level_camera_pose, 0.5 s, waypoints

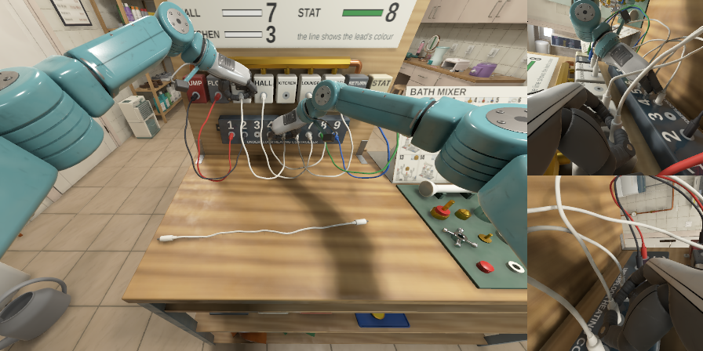R 67 303 546, 5 78 62, -100 7 -1, 2, tips 19 34 106, 18 58 108, 6 45 62. L -66 173 552, 7 81 58, -100 7 1, 0, tips 24 -37 104, 18 -59 108, 6 -45 63. Base. Head 0 41. Camera 412, 0 66 75, 100 0 0
R517576386505578562400507499002t500500500i500500500m500500500 L483543388507581558400507501000t500500500i500500500m500500500 B500500500 E500500

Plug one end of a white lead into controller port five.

R517576386505578562400507499008t500496500i500503500 L483543388506580560400508501008t499507501i499494500m500500501
